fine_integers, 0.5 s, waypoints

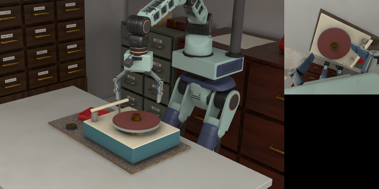R 633 236 196, -1 1 -100, 60 -80 -2, 137. Base. Camera 1704 1394 828, -64 -68 -36, -73 68 2
63293,23593,19597,-29644,-9982,106,13713,0,0,0

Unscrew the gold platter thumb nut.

62962,21989,15347,-29623,-9968,177,6218,-11,24,0
